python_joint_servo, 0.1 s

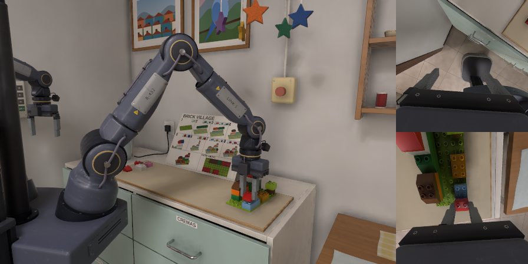R joints 49 20 -15 94 -5 48 -30, 258 -594 63, 0 0 -100, -49 -87 0, 30. L joints -18 2 -15 111 -21 70 11, 358 259 213, 0 0 -100, 0 -100 0, 110. Torso joints 536. Base. Camera -544 -595 400, 96 21 -17, 21 -98 0
right.servo_j([0.847, 0.355, -0.268, 1.649, -0.096, 0.837, -0.515])
right.gripper.move(0.030)
left.servo_j([-0.307, 0.032, -0.257, 1.941, -0.366, 1.213, 0.188])
left.gripper.move(0.110)
torso.move(0.536)
base.move(0.000, 0.000, 0.000)

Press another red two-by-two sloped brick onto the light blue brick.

right.servo_j([0.851, 0.366, -0.267, 1.653, -0.093, 0.821, -0.518])
right.gripper.move(0.000)
